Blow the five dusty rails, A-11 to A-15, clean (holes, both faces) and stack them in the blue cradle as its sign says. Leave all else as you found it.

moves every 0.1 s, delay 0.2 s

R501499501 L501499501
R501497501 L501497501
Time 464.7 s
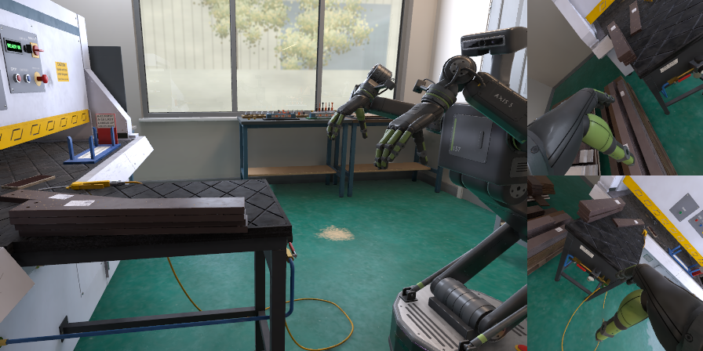C515 R574544540499600500402500479096t515488623i521606624m504606625r487607622l472604602e604520618 L583545444500600500598500522096t515512623i521394624m504394625r487393622l472396602e660539414

R501492501e500494500 L501492501e500493500
R501486500e500487500 L501485501e500486500
R501480500e500481500 L501479500e499482500
R501475501e500479499 L501475500e498479501
R501476501e500480499 L500477501e498480501
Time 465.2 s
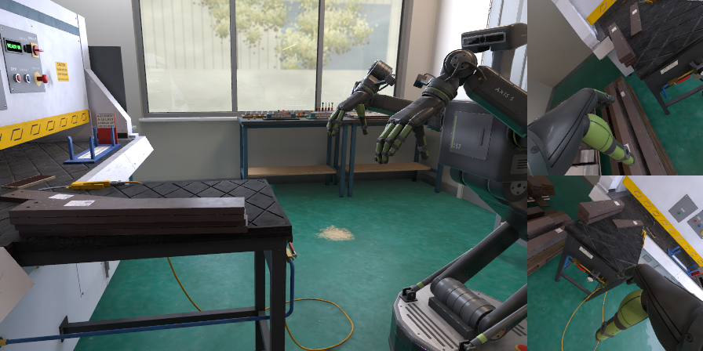C515 R574539540499600500402500479096t515488623i521606624m504606625r487607622l472604602e604515618 L583539444500600500598500522096t515512623i521394624m504394625r487393622l472396602e659534414

R501479501e500481500 L501479502e499481501
R501481501e500481500 L501480501e499481500
R500481501e500482500 L501480501e500481500
R501482501e500483500 L501481501e500482500
R501482501e500483500 L501481501e499483500
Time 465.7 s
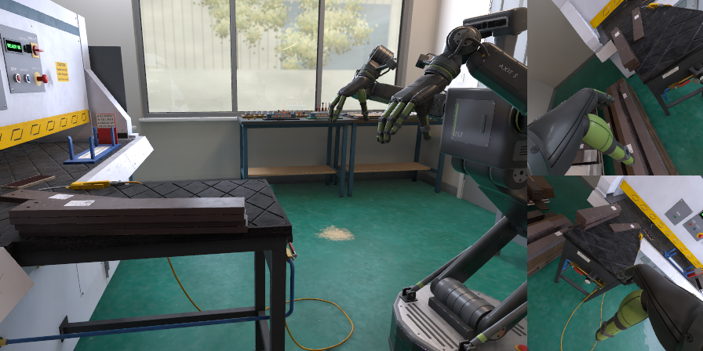C515 R574527540500600500402500479096t515488623i521606624m504606625r487607622l472604602e604504618 L583528444500600500598500522096t515512623i521394624m504394625r487393622l472396602e659523414

R501482501e500483500 L501481501e499483500
R501483501e499484500 L501483501e500484500
R501480501e499481500 L501481501e500481500
R501477501e500478500 L501477501e500478500
R501477501e500478500 L501477501e499478500
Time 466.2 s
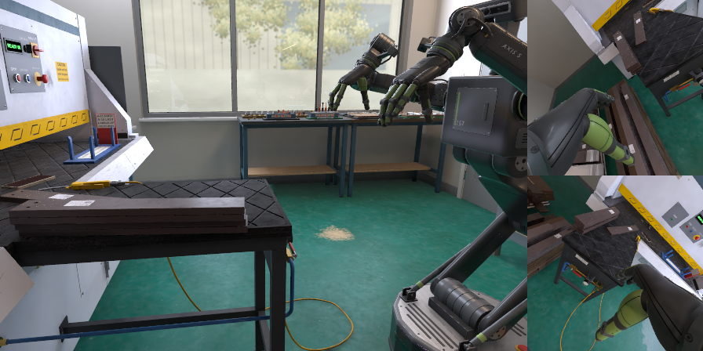C515 R574518540500600500402500479096t515488623i521606624m504606625r487607622l472604602e604494618 L583519444500600500598500522096t515512623i521394624m504394625r487393622l472396602e659513414

R501478501e500479500 L501477501e499479500
R501479501e500480500 L501479501e499480500
R501483501e499483500 L501483501e500482500
R501488501e499486501 L501488501e502485499
hold
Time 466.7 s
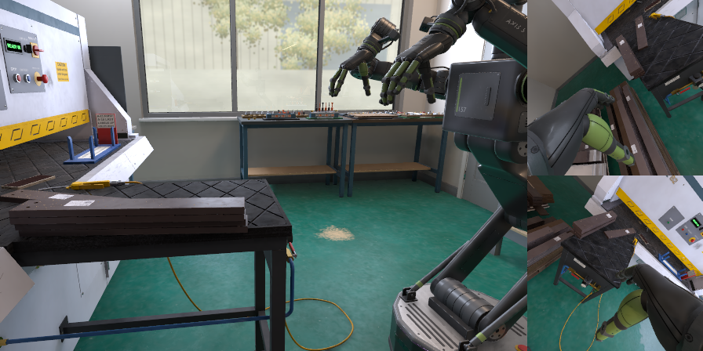C515 R574507540500600500402500479096t515488623i521606624m504606625r487607622l472604602e604483618 L583508444500600500598500522096t515512623i521394624m504394625r487393622l472396602e659502414

hold
hold
hold
L501497501
hold
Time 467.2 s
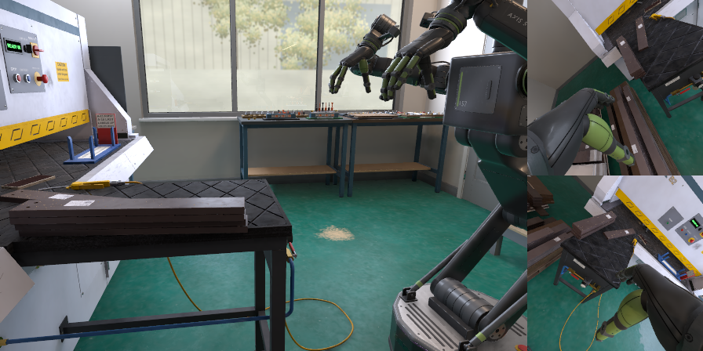C515 R574506540500600500402500479096t515488623i521606624m504606625r487607622l472604602e604481619 L583507444500600500598500522096t515512623i521394624m504394625r487393622l472396602e660501414

Rr500498500
Ri501500500m501500500r500475500l501490505
Ri502500500m502500500r501445484l504460505
Rr502441459l507438484
Ri502500500r503461446l506448457
Rr501487462l503475456
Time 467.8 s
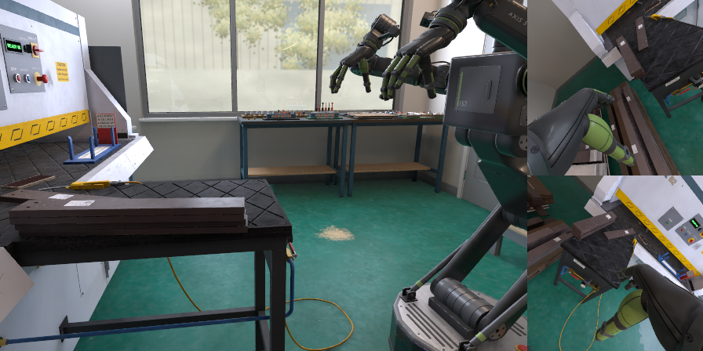C515 R574506540500600500402500479096t515488623i522605624m505606625r488565615l474578610e604481619 L583507444500600500598500522096t515512623i521394624m504394625r487393622l472396602e660500414

Rr501499484l500497475
Rr500500495l500500493
Rr500500498l501500498
R502499500499500500500l501500498
R504500497497500498500l501500498
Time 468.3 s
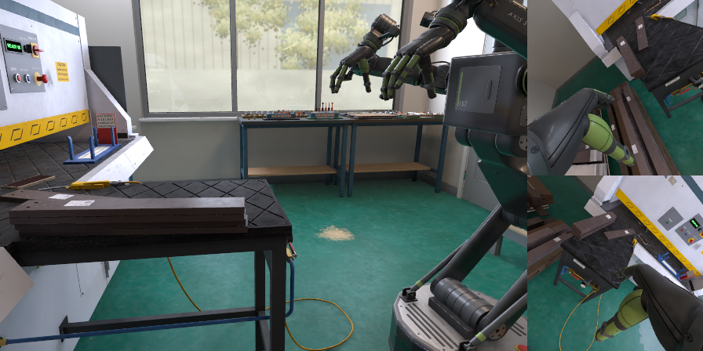C515 R574506540500600500402500479096t515488623i524605624m506606625r490540566l479538563e604481619 L583507444500600500598500522096t515512623i521394624m504394625r487393622l472396602e660500414

R507502494494501496500e501500502
R510504491491502493500l500500498e501501503
R513505488489502491500e501502504
R516505485486503488500e502501506
R520505483483504485500e502503506
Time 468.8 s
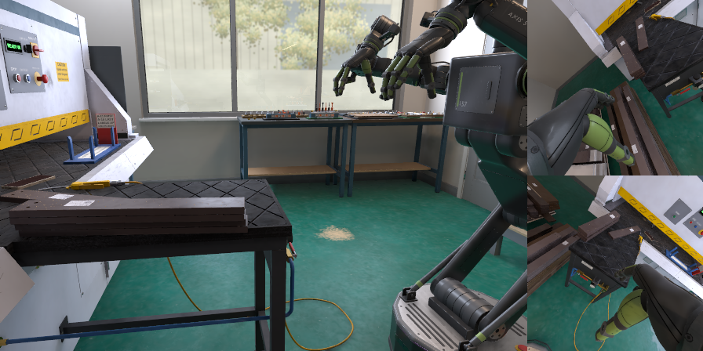C515 R578508535509599488402506481096t515488623i524605624m506606625r490540566l479538560e604482620 L583506444500600500598500522096t515512623i521394624m504394625r487393622l472396602e660500414

R524503480480506481500l500501500e503502508
R527500478478508477500e503503508
R529495478477510473500e503504508
R531491478477512469500e504503511
R530485479476515465500e504504510
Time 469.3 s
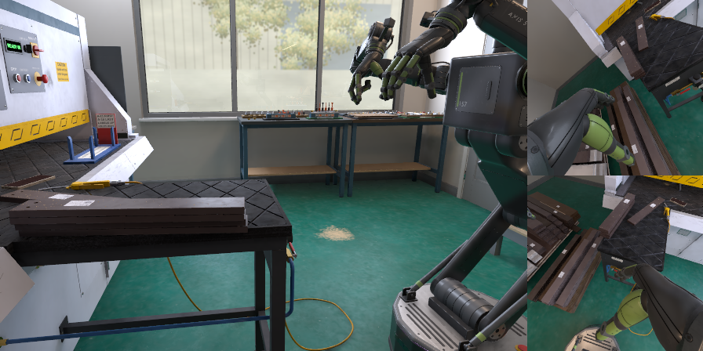C515 R592508522539578450408536485096t515488623i524605624m506606625r490540566l478539560e606483624 L583507444500600500598500522096t515512623i521394624m504394625r487393622l472396602e660501414

R526478480475517461500e505504511
R522473482475519455500e505506511
R514468486477521451500e506505513
R505464490478523446500e506506513
R496462494478524442500e507505514
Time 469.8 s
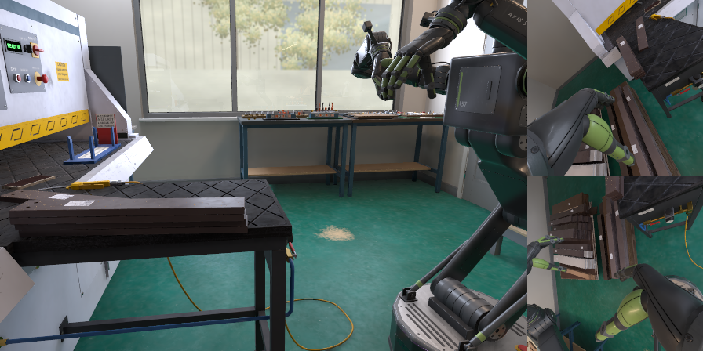C515 R605494510549508413452585481096t515488623i524605624m506606625r490540566l478539560e608485630 L583507444500600500598500522096t515512623i521394624m504394625r487393622l472396602e660501414

R485463499478524439500e507505513
R476463505478523439500e507505512
R470465511478522439500e507504511
R466468517477521439500e508501511
R464474522476521440500
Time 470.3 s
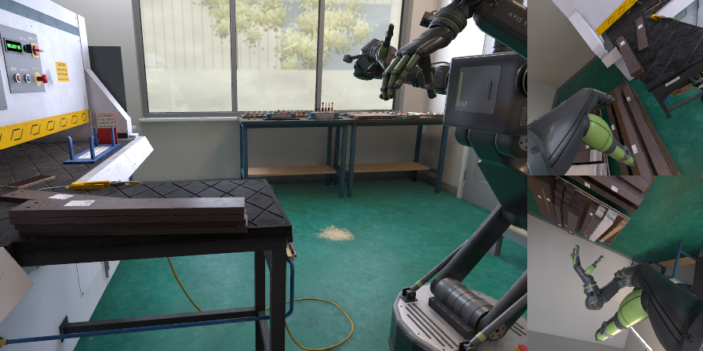C515 R593472510479450416537575446096t515488623i524605624m506606625r490540566l478539560e613486636 L583507444500600500598500522096t515512623i521394624m504394625r487393622l472396602e660500414

R463482526476520441500
R465492529476519443500
R467504532476520444500
R471515534477521445500
R478525535478521447500e508498508
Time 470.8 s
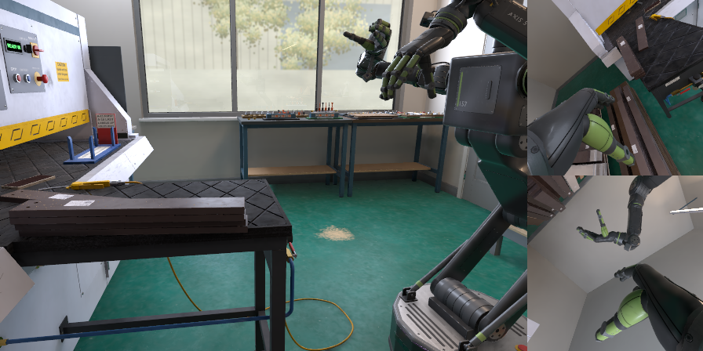C515 R570467526411486456546486412096t515488623i524605624m506606625r490540566l478539560e617486642 L583506444500600500598500522096t515512623i521394624m504394625r487393622l472396602e660501414

R485532536479522449500e509497509
R494536535482522453500e508499508
R501539534484523456500e507499507
R508539532486524459500
R514539531489524462500
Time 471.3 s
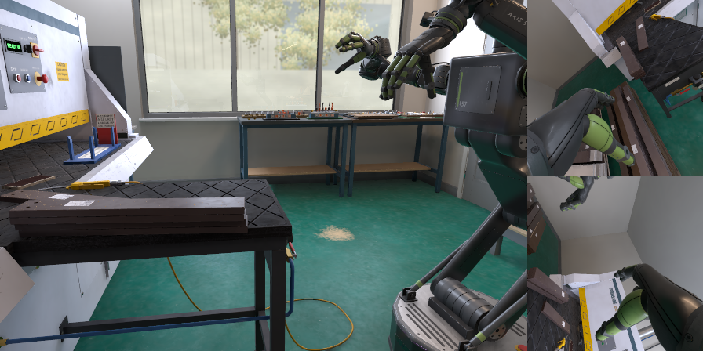C515 R564487546420558484472441424096t515488623i524605624m506606625r490540566l478539560e622486647 L583506444500600500598500522096t515512623i521394624m504394625r487393622l472396602e660500414

R519536530491523466500
R523533529493522469500 L501499500
R525529527496521472500
R525524525498519476500
R524520522499517480500
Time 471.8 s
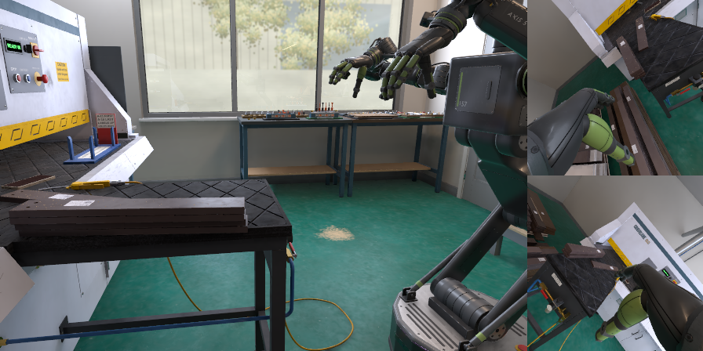C515 R575508562465594495416466457096t515488623i524605624m506606625r490540566l478539560e625486650 L583506444500600500598500522096t515512623i521394624m504394625r487393622l472396602e660501414

R523517519500515482500
R520513516501513485500
R517509514501510489500
R514506511501508492500
R510504507501505494500
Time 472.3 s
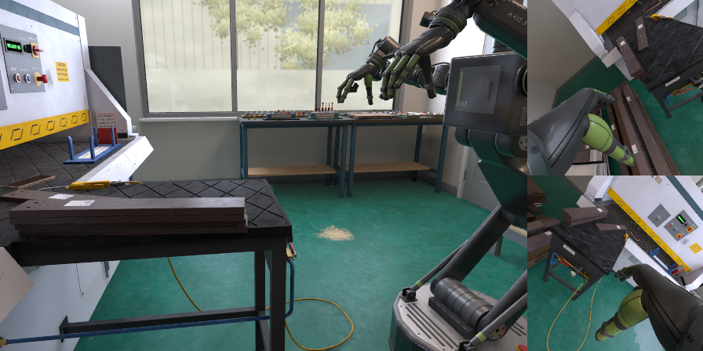C515 R588518572494600499402494482096t515488623i524605624m506606625r490540566l478539560e627486651 L582506444500600500598500522096t515512623i521394624m504394625r487393622l472396602e660501414

R506502504
R502500501501501499500e501495501
R501499500e499497499
Re499499499
hold
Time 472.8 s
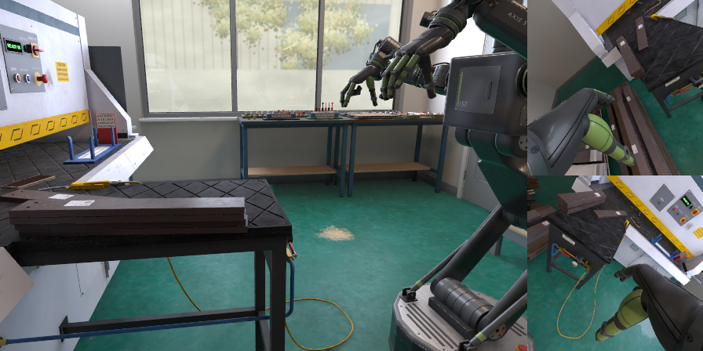C515 R590519574500600500401500487096t515488623i524605624m506606625r490540566l478539560e627485652 L583506444500600500598500522096t515512623i521394624m504394625r487393622l472396602e660501414

L501499501t500494501i500506501m500507500r500507500l500505503
L500502504500499500500t500489501i500512501m500512500r500512500l500509505
L498508509500497500500t500488501i500514501m500512500r500512500l500509504
L494516517501494501500t500488500i500511500m500512500r500512500l501510504
L491523525501491501500t500494501i500502500m500502500r500506500l501505502
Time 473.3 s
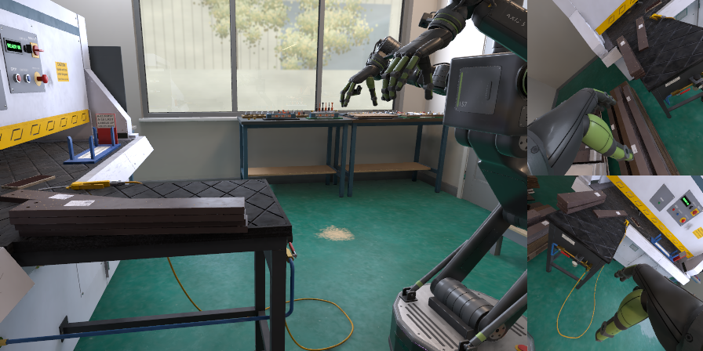C515 R590519574500600500401500487096t515488623i524605624m506606625r490540566l478539560e627485651 L582508446500600500597500524082t515502624i521406626m504404625r488404622l472404606e659501415

L489529530501489501500t500482500i500508500m500505500r500505500l500504502
L488532533502488501500t500493500i500502500m500502500
L487534535502487501500t501484499i500509500m500506500
L487533535502487501500t500507500i500498500m500501500
L487533535502487501500
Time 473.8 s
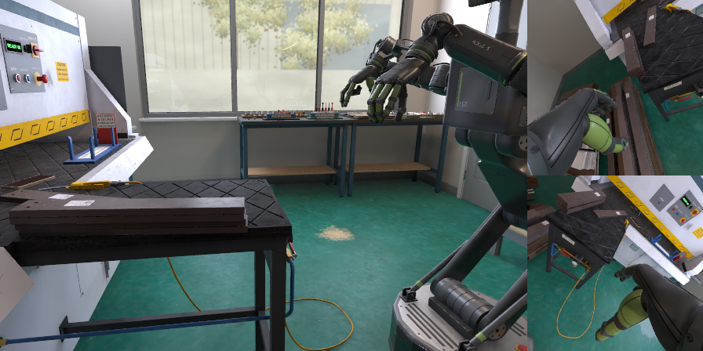C515 R590519574500600500401500487096t515488623i524605624m506606625r490540566l478539560e627485651 L575524462498600503590501543058t515486625i521415626m504412625r488412622l472410609e649509422

L488533534501487501500t499510500m500499500e478515526
L488534534501487501500e478515529
L487533534502487502500e480516530
L487533534502487501500
L488532532502488501500
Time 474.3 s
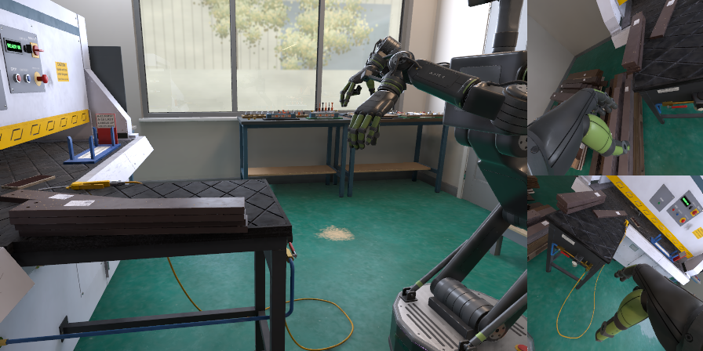C515 R590519574500600500401500487096t515488623i524605624m506606625r490540566l478539560e627485651 L567543481495600505577501564066t515493625i521412626m504412625r488412622l472410609e637517437

L489529529501489501500
L491525525501491501500
L494516517501494501500
L497509509501496501500
L500503504
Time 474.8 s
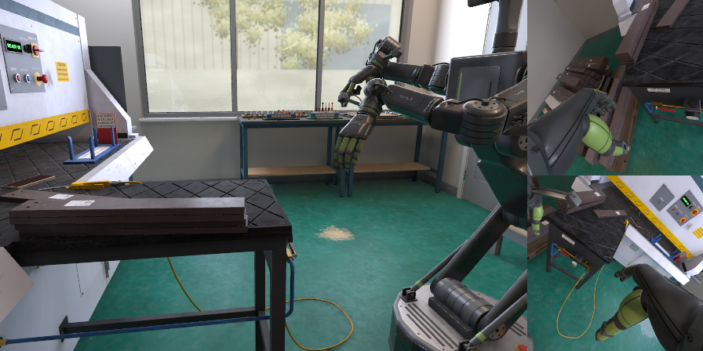C515 R590519574500600500401500487096t515488623i524605624m506606625r490540566l478539560e627485651 L561557496493600506564500577066t515494625i521412626m504412625r488412622l472410609e630525454

hold
L501499499
hold
hold
B499496502
B496489506
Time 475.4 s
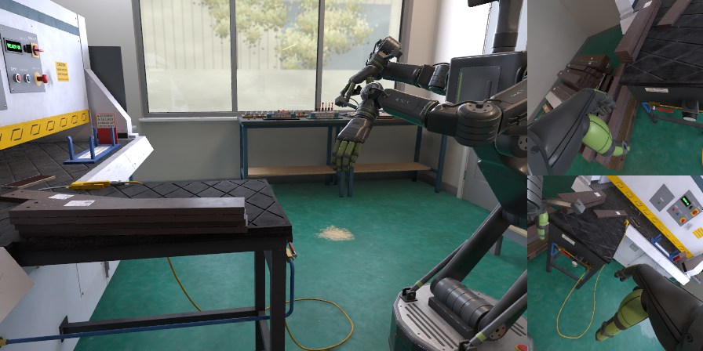C515 R590519574500600500401500487096t515488623i524605624m506606625r490540566l478539560e627485651 L561558497492599506563500578066t515494625i521412626m504412625r488412622l472410609e629525455

B493482511
B491475515
B489469519
B487462522
B485456526
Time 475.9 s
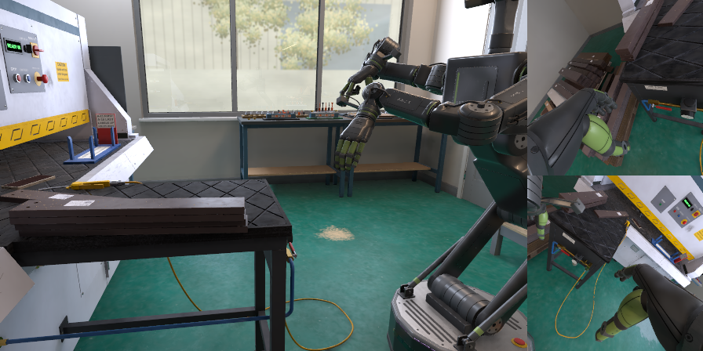C515 R590519580500600500401500483096t515488623i524605624m506606625r490540566l478539560e624485659 L565558501492599506559500581066t515494625i521412626m504412625r488412622l472410609e635525463

B483451529
B482448531
B481444533
B480440536
B479438537
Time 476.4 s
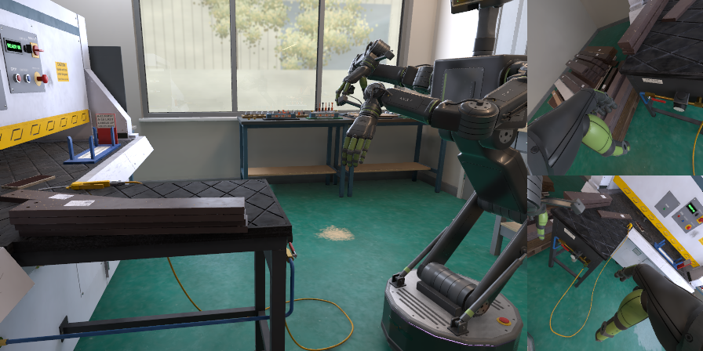C515 R589519596500600500404500472096t515488623i524605624m506606625r490540566l478539560e614485679 L572558515491599505550500587066t515494625i521412626m504412625r488412622l472410609e646525485

B478436538
B478436537
B478435538
B479436538
B480439537
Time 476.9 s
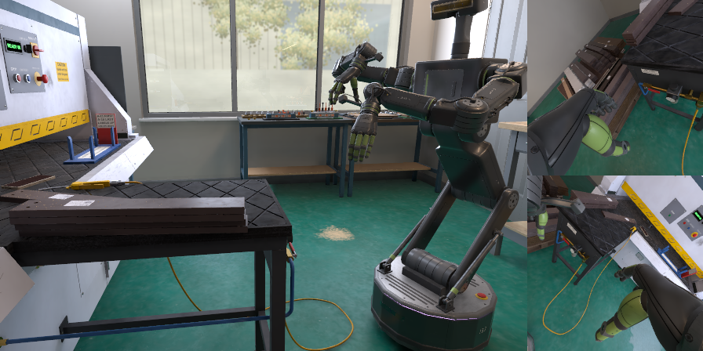C515 R585519617500600500409500459096t515488623i524605624m506606625r490540566l478539560e597485702 L579558534491599504537500593066t515494625i521412626m504412625r488412622l472410609e657525514

B480441535
B481444533
B482448531
B484453528
B485458524
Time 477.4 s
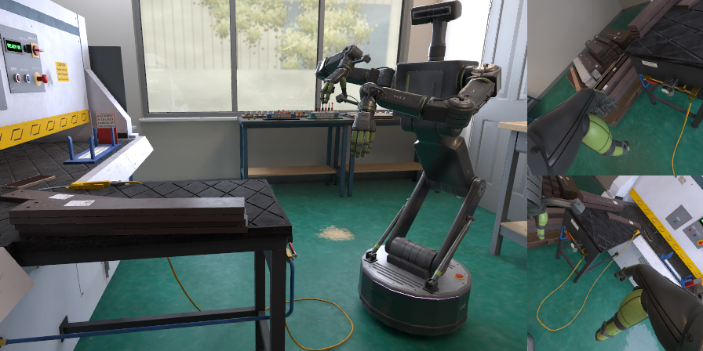C515 R578519634500600500415500447096t515488623i524605624m506606625r490540566l478539560e580485720 L583558552490599503525500597066t515494625i521412626m504412625r488412622l472410609e663525542

B487463522
B489470518
B492477514
B494484510
B497491506
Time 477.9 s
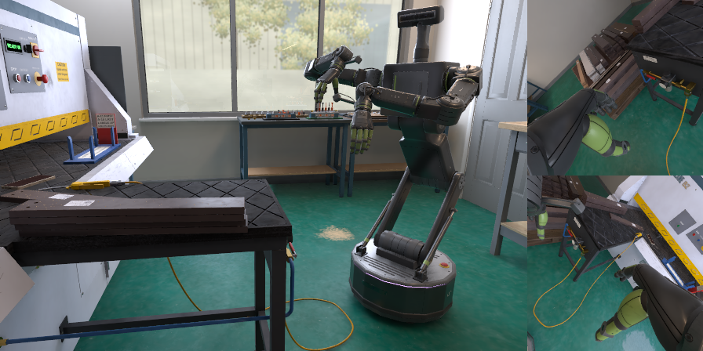C515 R573519645500600500419500441096t515488623i524605624m506606625r490540566l478539560e568485730 L585558563490599502518500598066t515494625i521412626m504412625r488412622l472410609e665525559

B499496502
B501495501
B502489502
B503482503
B504475504
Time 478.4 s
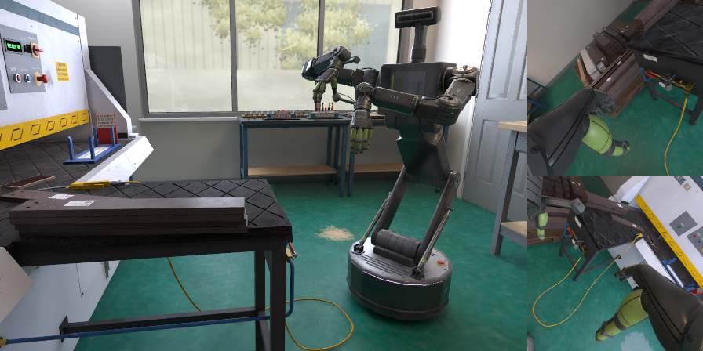C515 R572519645500600501420500440096t515488623i524605624m506606625r490540566l478539560e565485732 L584559564490599502516500599066t515494625i521412626m504412625r488412622l472410609e664525562

B506468505
B507463507
B508458508
B508453509
B509448509
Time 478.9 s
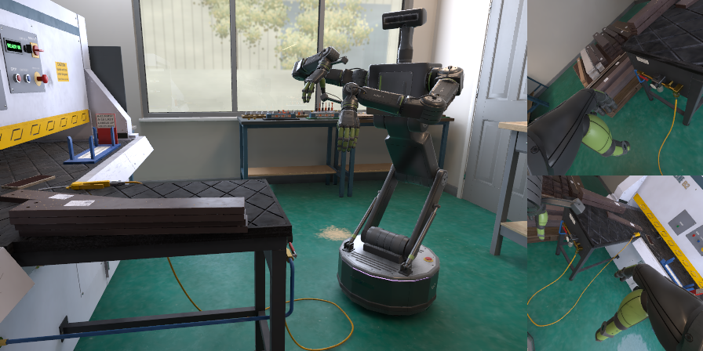C515 R557519655500600500421500438096t515488623i524605624m506606625r490540566l478539560e549485741 L572558574490599502514500599066t515494625i521412626m504412625r488412622l472410609e652525573

B510445510
B511442510
B511439511
B512437511
B512437512
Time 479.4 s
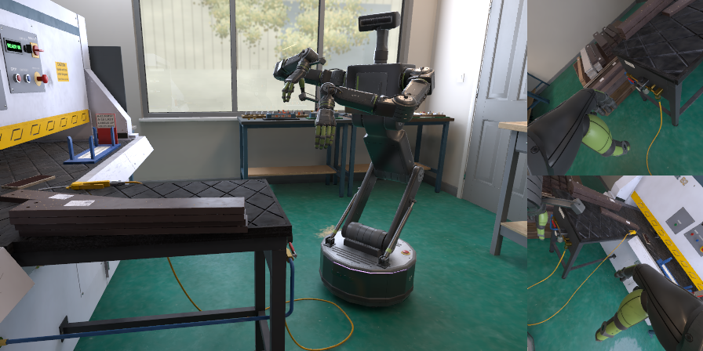C515 R534519669500600500424500435096t515488623i524605624m506606625r490540566l478539560e522485754 L551558588490599501510500599066t515494625i521412626m504412625r488412622l472410609e631525591

B512437512
B511436512
B511438511
B511440510
B511442510
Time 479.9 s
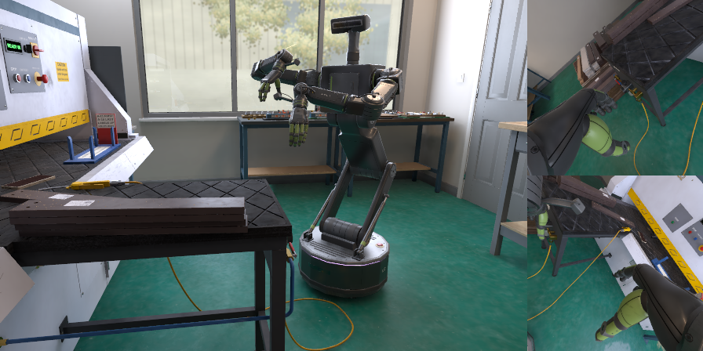C515 R506519684500600500427500432096t515488623i524605624m506606625r490540566l478539560e491485768 L527558604490599501506500600066t515494625i521412626m504412625r488412622l472410609e607525610

B510446510
B509450509
B508454508
B507460508
B506465507
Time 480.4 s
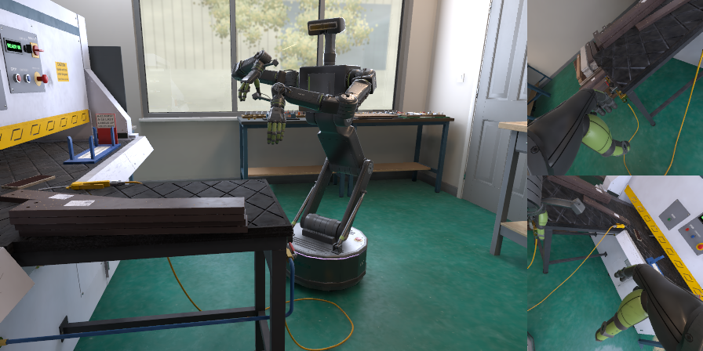C515 R482519695500600500429500430096t515488623i524605624m506606625r490540566l478539560e465485779 L506559616490600500502500600066t515494625i521412626m504412625r488412622l472410609e586525625

B505471505
B504477504
B503484503
B502491502
B502496500
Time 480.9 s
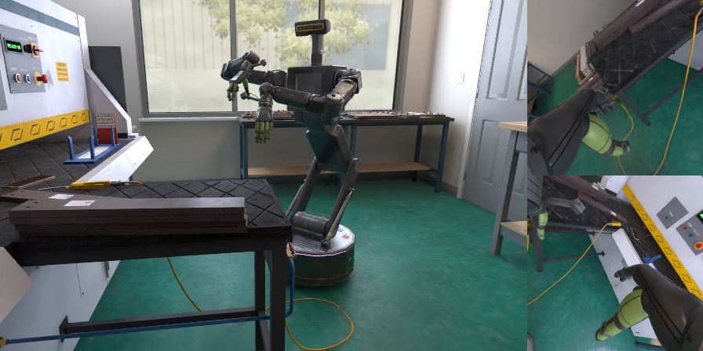C515 R470519701500600500430500428096t515488623i524605624m506606625r490540566l478539560e451485784 L496558622490600500500500600066t515494625i521412626m504412625r488412622l472410609e576525632

B504497500
B508495501
B513491503
B519486504
B524482504
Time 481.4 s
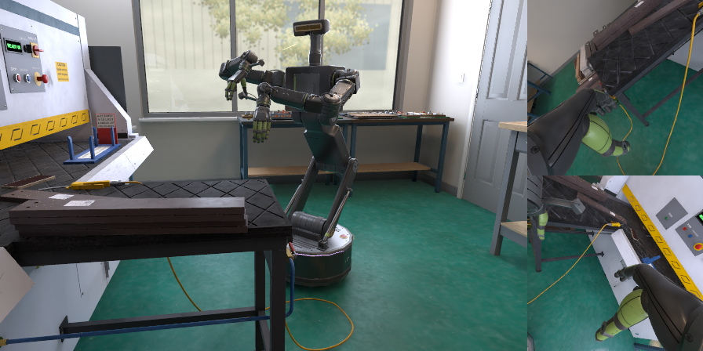C515 R467519699499600500431500428096t515488623i524605624m506606625r490540566l478539560e446485783 L493558621490599500500500600066t515494625i521412626m504412625r488412622l472410609e571525631

B529479505
B533476505
B538473506
B542470507
B545468508
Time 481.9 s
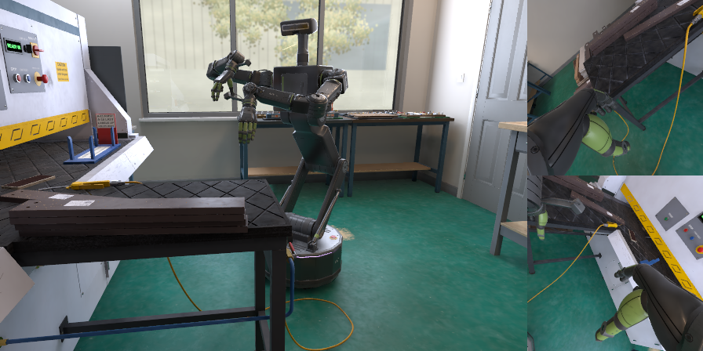C515 R448519692500600500432500427096t515488623i524605624m506606625r490540566l478539560e426485775 L475558614490599500498500600066t515494625i521412626m504412625r488412622l472410609e554525626

B549465508
B552463509
B554461509
B555460509
B557459510
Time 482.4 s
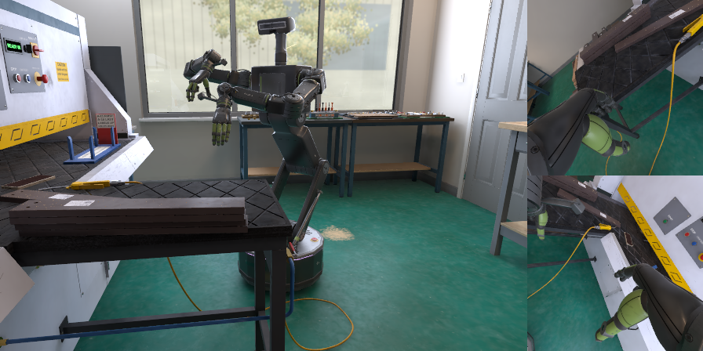C515 R417519679500600500435500424096t515488623i524605624m506606625r490540566l478539560e393485762 L447559602490599500495500600066t515494625i521412626m504412625r488412622l472410609e526525617

B559458510
B561457510
B561457510
B560458510
B559458510
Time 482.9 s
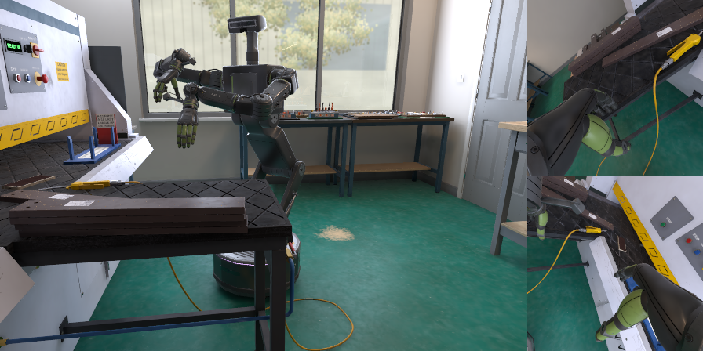C515 R382519663500600500437500422096t515488623i524605624m506606625r490540566l478539560e355485744 L415558587490599499491500600066t515494625i521412626m504412625r488412622l472410609e493525604

B558459510
B557460510
B554462509
B551463508
B548465508
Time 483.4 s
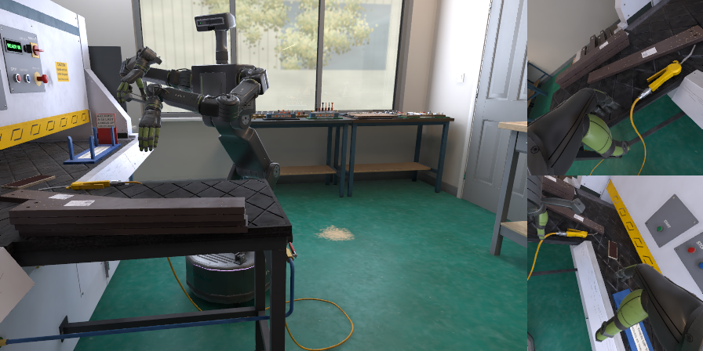C515 R348519645500600500440500420096t515488623i524605624m506606625r490540566l478539560e318485725 L384559570490599499488500599066t515494625i521412626m504412625r488412622l472410609e461525591

B545467508
B542470507
B538473506
B534476506
B529479505
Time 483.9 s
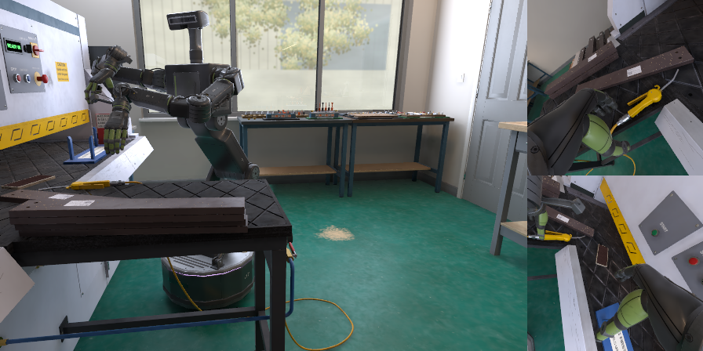C515 R323519631500600500443500418096t515488623i524605624m506606625r490540566l478539560e291485711 L360559557490600499485500599066t515494625i521412626m504412625r488412622l472410609e437525580

B524482504
B519486503
B515490503
B509494502
B504497501
